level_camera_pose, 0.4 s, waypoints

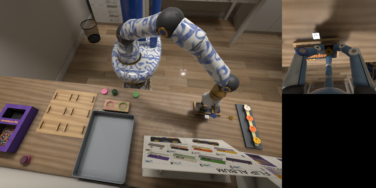R 336 692 282, -1 100 -1, -75 0 66, 29, tips 0 -23 146, 19 11 146, -20 11 147. Base. Camera 746, -2 88 48, 100 2 0
R584673321499600499425500566029t500500500i500500500m500500500 B500500500

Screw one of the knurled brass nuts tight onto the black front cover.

R584675321499600499425500566030t500501500m499501500
